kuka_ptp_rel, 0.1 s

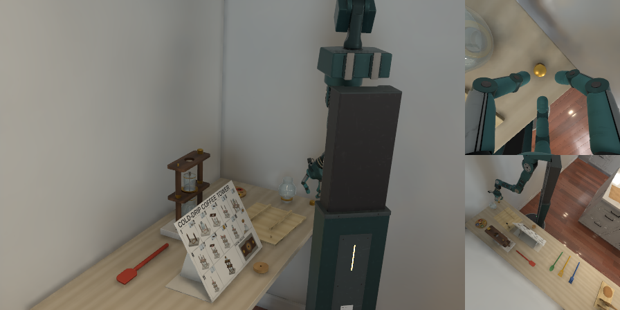R joints 23 18 71 43 -82 82, 515 -96 72, 18 -3 -98, -38 -93 -4, 42, tips 0 -29 152, 26 15 152, -25 15 152. Torso joints 756. Base. Camera -1635 703 1094, 92 -17 -35, -17 -99 3

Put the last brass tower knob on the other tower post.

PTP_REL {A1 -0.67, A2 1.64, A3 -4.82, A4 -0.23, A5 2.50, A6 -1.37}
GRIP(39.5)
SET_thumb({thumb_x 0.0, thumb_y 1.8, thumb_z 0.2})
SET_index({index_x -2.0, index_y -1.2, index_z 0.1})
SET_middle({middle_x 1.5, middle_y -0.6, middle_z 0.1})
